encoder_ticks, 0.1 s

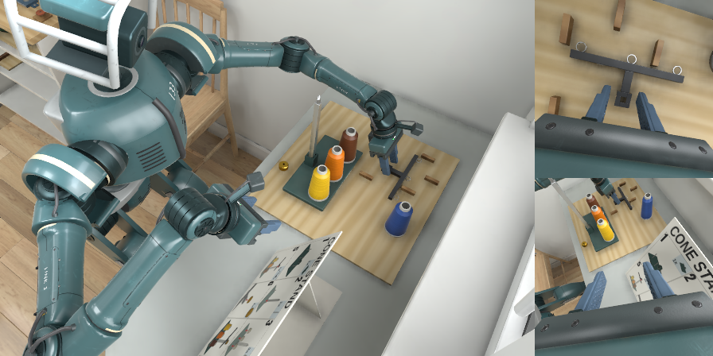R joints 88 55 -57 120 -76 75 2, 413 -109 1064, 27 61 -75, 91 -41 -1, 60. L joints 63 47 -63 75 -113 72 13, 608 331 794, 34 -7 -94, -18 -98 0, 42. Torso joints 301. Base. Camera 600 -490 1770, -24 53 -81, 91 41 -1
3045,2678,1395,3415,1184,2903,2075,60,2768,2587,1335,2903,758,2867,2200,42,301,0,0,2048

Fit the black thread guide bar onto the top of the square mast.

3045,2678,1395,3415,1184,2904,2075,60,2761,2585,1333,2899,755,2857,2199,42,301,0,0,2048
